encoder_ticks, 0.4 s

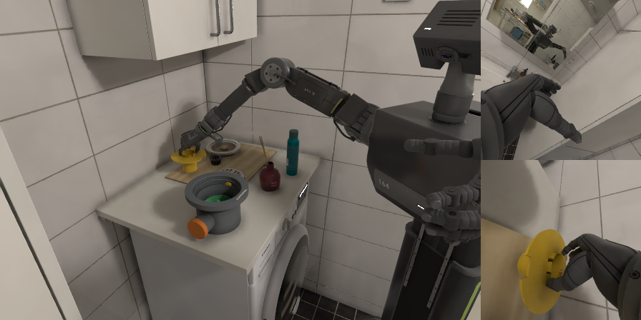R joints -45 132 -25 71 -108 -7 -139, 499 -692 1007, 2 -53 -85, 100 4 0, 32, tips 13 10 104, 13 72 105, 5 37 56, -8 33 50, -18 34 45. L joints 10 107 31 137 61 -58 159, 456 249 1393, 78 -62 -12, -61 -79 9, 81, tips 13 10 103, 18 -89 104, 3 -89 105, -11 -90 102, -24 -88 86. Torso joints 761. Base. Camera 704 413 1538, -32 -83 -46, -93 38 -3
1530,3548,1768,2860,825,1969,466,32,13,10,104,13,72,105,5,37,56,-8,33,50,-18,34,45,2163,3264,2396,3605,2743,1390,3854,81,13,10,103,18,-89,104,3,-89,105,-11,-90,102,-24,-88,86,761,0,0,2048

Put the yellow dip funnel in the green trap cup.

1735,3602,1690,3045,740,1902,390,18,13,29,101,14,54,104,5,37,53,-8,34,48,-18,35,43,2162,3265,2396,3605,2742,1391,3854,81,13,10,103,18,-89,104,3,-89,105,-11,-90,102,-24,-88,86,761,0,0,2048
